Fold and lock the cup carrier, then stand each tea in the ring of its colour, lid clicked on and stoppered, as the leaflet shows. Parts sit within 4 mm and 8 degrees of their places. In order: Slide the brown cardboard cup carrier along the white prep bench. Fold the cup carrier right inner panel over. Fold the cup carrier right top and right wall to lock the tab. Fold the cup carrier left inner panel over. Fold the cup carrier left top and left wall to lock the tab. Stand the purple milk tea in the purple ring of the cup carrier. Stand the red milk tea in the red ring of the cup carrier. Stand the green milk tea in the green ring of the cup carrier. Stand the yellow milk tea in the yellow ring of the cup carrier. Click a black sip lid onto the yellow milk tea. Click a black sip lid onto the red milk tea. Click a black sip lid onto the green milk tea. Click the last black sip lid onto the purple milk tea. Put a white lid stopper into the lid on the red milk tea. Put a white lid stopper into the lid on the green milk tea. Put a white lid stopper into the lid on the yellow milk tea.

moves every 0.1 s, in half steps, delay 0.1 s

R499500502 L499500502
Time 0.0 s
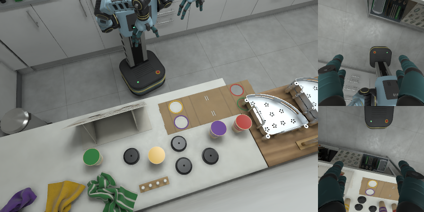C567 R475696437500600500586500550112t519434631i519566631m481566631r481434631e418678473 L539696486500600500414500450112t519566631i519434631m481434631r481566631e538678554

R499494502 L499494502
R499484502e503486500 L499482502e500484497
R498466503e501466498 L498466503e500466497
R496448502e503452500 L498446503e500450497
R496430502e515442510 L498432503e493442492
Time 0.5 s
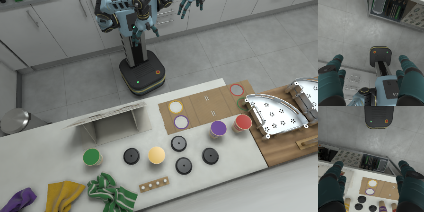C567 R475694437500600500586500550112t519434631i519566631m481566631r481434631e418677473 L539694486500600500414500450112t519566631i519434631m481434631r481566631e538676553

R498430503e513442506 L496430502e496440492
R499432502e511440506 L497434500e498440493
R499438502e506440502 L497438500e498440496
R499440502e504442501 L499438502e498440496
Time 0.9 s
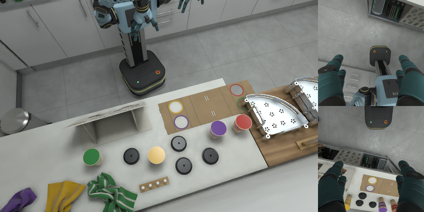C567 R475684437500600500586500550112t519434631i519566631m481566631r481434631e419668474 L539683487500600500414500450112t519566631i519434631m481434631r481566631e538667553

R498440503e504442501 L499438502e497440498
R498440503e501444498 L498440503e500442497
R498446503e494446488 L498446503e506444499
R497458500e487450487 L499458502e508450503
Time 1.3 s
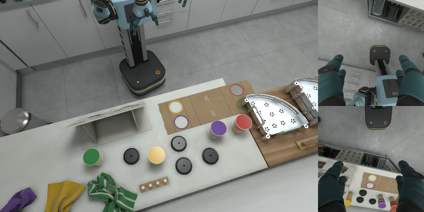C567 R475675437500600500586500550112t519434631i519566631m481566631r481434631e420659474 L539674486500600500414500450112t519566631i519434631m481434631r481566631e537658553

R497476500
hold
hold
L498498503
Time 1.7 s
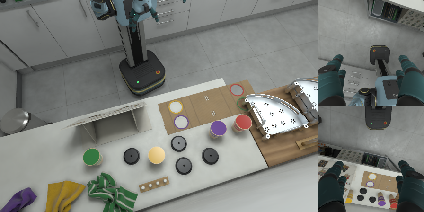C567 R475670437500600500586500550112t519434631i519566631m481566631r481434631e418652473 L539669486500600500414500450112t519566631i519434631m481434631r481566631e538651554

hold
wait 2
B501501500
B505504497
B511509493
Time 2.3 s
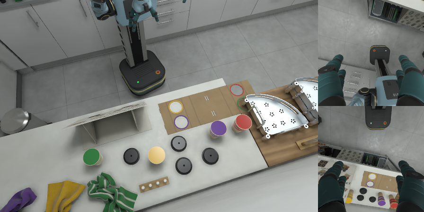C567 R475670437500600500586500550112t519434631i519566631m481566631r481434631e418652473 L539669487500600500414500450112t519566631i519434631m481434631r481566631e538651554

B519514488
B527520484
B535526480
B541530476
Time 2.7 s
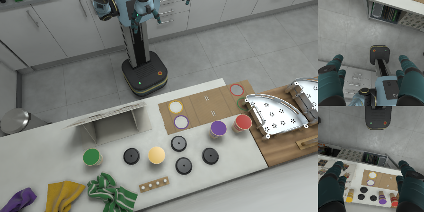C567 R478669433500600500588500548112t519434631i519566631m481566631r481434631e424652470 L544669480500600500412500452112t519566631i519434631m481434631r481566631e546651547

B546534473
B551537471
B555540468
B558542466
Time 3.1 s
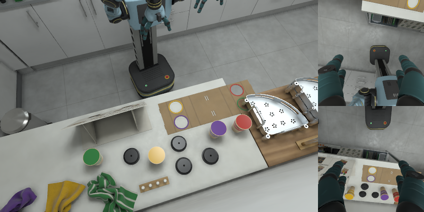C567 R491670421500600500591500541112t519434631i519566631m481566631r481434631e439652462 L560669464500600500409500459112t519566631i519434631m481434631r481566631e567651530

B559543466
B560543466
B559543466
B557542466
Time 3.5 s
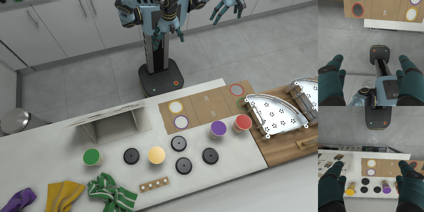C567 R505670404500600500595500532112t519434631i519566631m481566631r481434631e457652451 L578669440500600500405500468112t519566631i519434631m481434631r481566631e591651506

B555540468
B551537470
B547534473
B541530476
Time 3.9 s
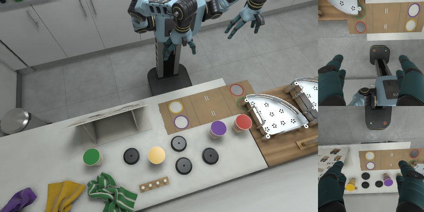C567 R517670388500600500597500523112t519434631i519566631m481566631r481434631e472652439 L593669416500600500403500477112t519566631i519434631m481434631r481566631e611651481

B535525480
B527520484
B520515488
B512510492
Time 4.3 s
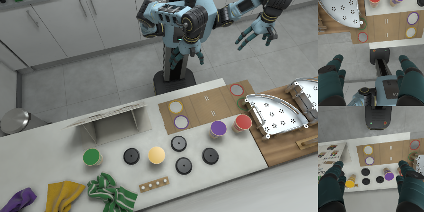C567 R524670376500600500598500517112t519434631i519566631m481566631r481434631e482652430 L601669400500600500402500483112t519566631i519434631m481434631r481566631e623651464

hold
hold
hold
hold
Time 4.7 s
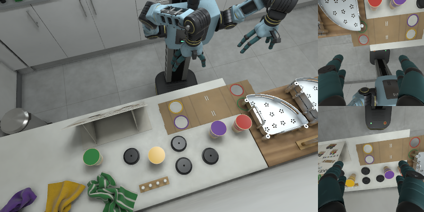C567 R525669374500600500599500516112t519434631i519566631m481566631r481434631e484652428 L602669397500600500401500484112t519566631i519434631m481434631r481566631e626651460

hold
hold
hold
hold
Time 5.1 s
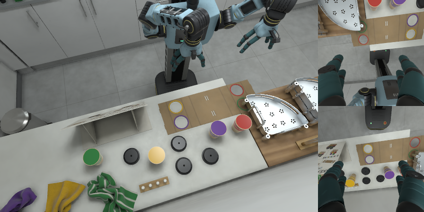C567 R524670374500600500599500516112t519434631i519566631m481566631r481434631e484652427 L602669397500600500401500484112t519566631i519434631m481434631r481566631e626651460

hold
hold
hold
hold
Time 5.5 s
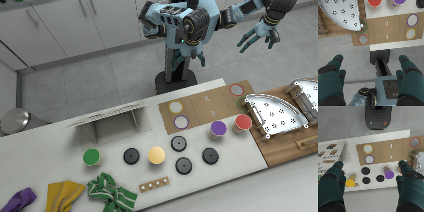C567 R524669374500600500599500516112t519434631i519566631m481566631r481434631e484652428 L602669397500600500401500484112t519566631i519434631m481434631r481566631e626651460

hold
hold
hold
hold
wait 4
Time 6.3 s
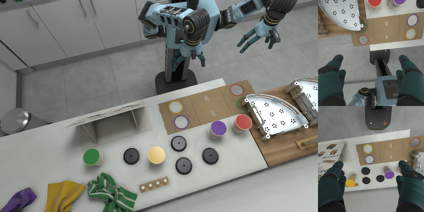C567 R524670374500600500599500516112t519434631i519566631m481566631r481434631e484652428 L602669397500600500401500484112t519566631i519434631m481434631r481566631e626651460

R499500504500502500500t500501500i500499500m500499500r500501500 Lt500499500i500501500m500501500r500499500
R501500503498510499500t500512500i500488500m500488500r500512500 L499502502498494499500t500488500i500512500m500512500r500488500
R503504503498524499500e496504492 L503506499498488499500
R510518501496542499500t500511500i500489500m500489500r500511500e483508488 L507514498496482499500t500489500i500511500m500511500r500489500
R516536501494560500500t500511499i500490499m500490499r500510499e471510485 L510524495494476498500t500489500i500511500m500511500r500489500
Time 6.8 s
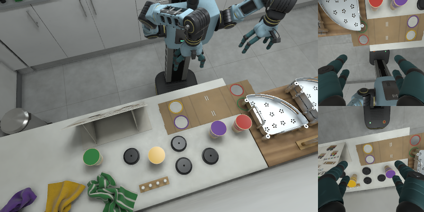C567 R525670374500600499600500509095t519445631i519556632m481556632r481444632e484652428 L602670397500600500402500481095t519555631i519444631m481444631r481556631e626651460

R523556499491574501500t500511498i500490500m500490500r500510500e470508489 L516540490492470498500t500489500i500511500m500511500r500489500e528510511
R528572498489582501500t500504500i500496500m500496500r500504500e472508489 L519556487490464497500t500489500i500511500m500511500r500489500e540520506
R532584497489586501500t500516500i500474499m500474499r500526499e480510490 L526572485490460497500t500489500i500511500m500511500r500489500e552532501
R535594496489588501500t500503500i500496499m500496499r500504499e491510489 L529582482489458496500t500489500i500511500m500511500r500489500e552536499
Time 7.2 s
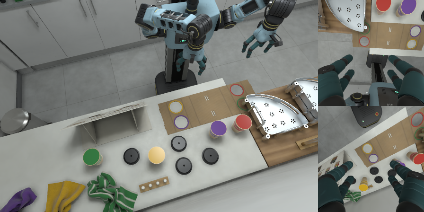C567 R528678373498600495596500472076t519455631i519547631m481547631r481453631e480653426 L605676395502600496406500465071t519543631i519455631m481456631r481545631e629652461

R536600492491590503500t500516497i500479498m500479498r500521498e502516480 L531590480491456495500t500489500i500511500m500511500r500489500e551536499
R534604492492590504500t500494499i500507498m500507498r500493498 L534596479491454495500t500488500i500511500m500511500r500489500e549540496
R535606490495590503500t500494499i500507498m500507498r500493498e520524469 L536598480493454496500t500488500i500512500m500512500r500488500e545538495
R533606489495590503500e525528466 L538600480493454496500t500494500i500512500m500512500r500488500e545542491
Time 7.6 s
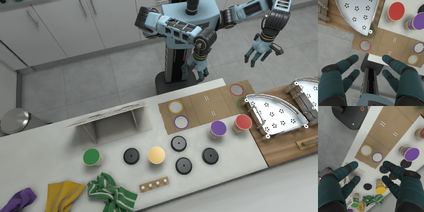C567 R534694372493599493572500431055t519463630i519534630m481534630r481466630e479655424 L610690391505600492417500444045t519529632i519468632m481468632r481532632e637658462

R533608487496590501500e525536460 L539600481495454496500t500494499i500506499m500506499r500494499e541544488
R533608487497590501500e528542458 L541600481497454497500i500506499m500506499r500494499
R531608487498590499500e528548456 L543600482498456499500t500491498i500511497m500511497r500489497
R531608487498590499500e528552456 L545600484500456500500t500499500i500503500m500503500r500497500e532548485
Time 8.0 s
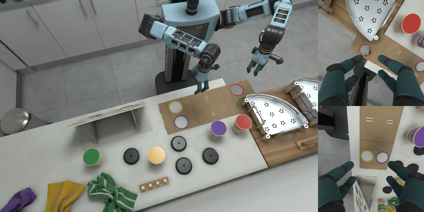C567 R539711369489599496532499405069t519457629i519543629m481543629r481457629e483660418 L616706388509599492433500426028t519521631i519477631m481477631r481523631e644664460

R528608485497592497500 L546600485500456500500t500493498i500512497m500512497r500488497e532550485
R528606485497590497500e523554459 L548598486501454503500t500503501i500497501m500497501r500503501e531556480
R525606487497590495500 L550598486501454503500e531558482
R524604489495590494500e515556465 L550596486503454505500
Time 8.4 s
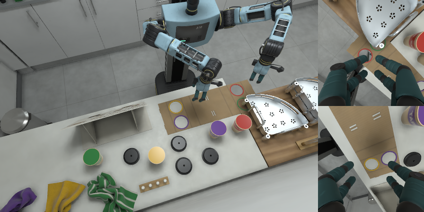C567 R544727367488599500484498401070t519457629i519543629m481543629r481457629e488667412 L624721385510599494453500412018t519518630i519484630m481484630r481516630e649671458

R522602490494590492500e510554468 L552594487502454507500e527558487
R519598491494590492500 L552590489501456509500e524556489
R518596491492590491500 L551586491501456509500
R516592495492590493500e505544478 L548582494501458511500
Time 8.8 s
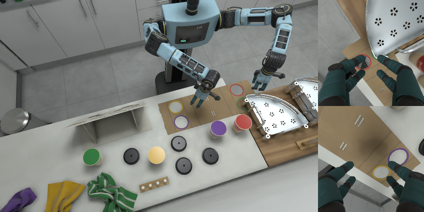C567 R548743365492600503441498420070t519457629i519543629m481543629r481457629e490675407 L632736383507600498475500403025t519521631i519479631m481479631r481521631e653680456

R514584496490586493500 L541574496501462511500
R509574497489580495500 L534562498500466508500e515542498
R505558497491568495500 L525550499500472506500
R500542500495552496500 L518538502499478504500
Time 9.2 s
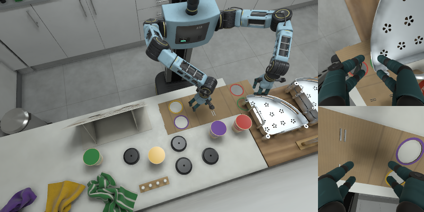C567 R551756364496600501411497454070t519457629i519543629m481543629r481457629e490681404 L638747382502600500495500400025t519521631i519479631m481479631r481521631e656686456

R499524502497534497500 L510526501499486502500
L503512503499492502500
hold
hold
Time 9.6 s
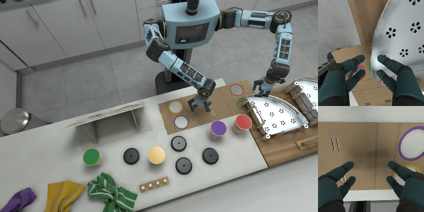C567 R551760364497600500404498472070t519457629i519543629m481543629r481457629e491682404 L641752382500600500503500400025t519521631i519479631m481479631r481521631e657690456

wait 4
R495498503 L495498503
hold
L495496503
R497498503
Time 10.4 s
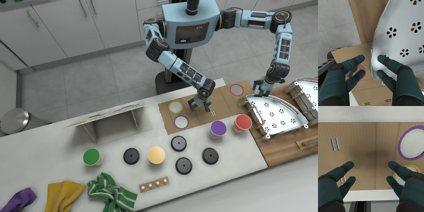C567 R551760364498600500404498472070t519457629i519543629m481543629r481457629e490682404 L640752382500600500504500400025t519521631i519479631m481479631r481521631e657690456

hold
hold
L499510502
L500522500t500495500i500504500m500504500r500496500
L500534500
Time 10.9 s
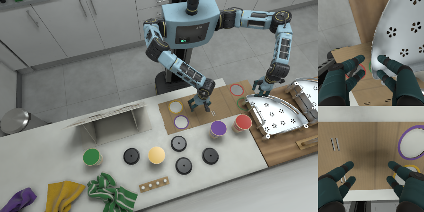C567 R551760364498600500404498472070t519457629i519543629m481543629r481457629e490682404 L640752382500600500504500400025t519521631i519479631m481479631r481521631e657690456

L498538499t500495500i500505500m500505500r500496500
L497532501t500495500i500504500m500504500r500496500
L497524501t500495500i500504500m500504500r500496500
Lt500495500i500504500m500504500r500496500
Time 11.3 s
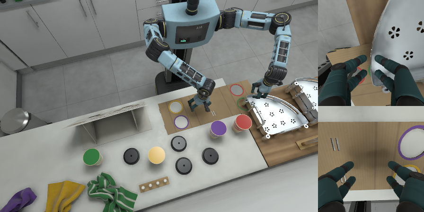C567 R551760364498600500404498472070t519457629i519543629m481543629r481457629e490682404 L640758381500600500504500400014t519514631i519484631m481484631r481516631e658692456

L497506503t500495500i500504500m500504500r500496500
Lt500495500i500504500m500504500r500496500
Lt500497500i500504500m500504500r500496500
Lt500500499i500504500m500504500r500496500
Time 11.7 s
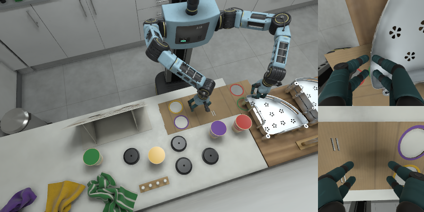C567 R551760364498600500404498472070t519457629i519543629m481543629r481457629e490682404 L640759381500600500504500400004t519509631i519489631m481489631r481512631e658692456

R497502501 L499498502i500504500m500504500r500496500
R497516501 Lt500501500i500499500m500499500r500496500
R499534502 Lt500494498i500508497m500508497r500492497
R499548504 L498496499t500481491i500526484m500527484r500474484
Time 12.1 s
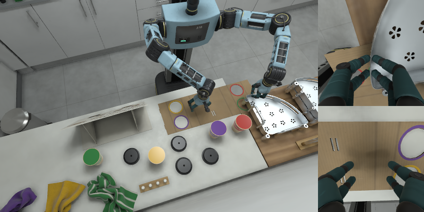C567 R551761364498600500404498472070t519457629i519543629m481543629r481457629e490682404 L640759382500600500504500400002t519510631i519491631m481491631r481508631e658692456

R499554504e502538486 L498492499502500501500t500472481i500540467m500541467r500461467
R499548504e502536488 L498486499504500501500t500470477i500542461m500543460r500459461
R497538503e501530490 L499482497506500500500t500471478
R497524501e502520494 L499480497508500500500r500460462
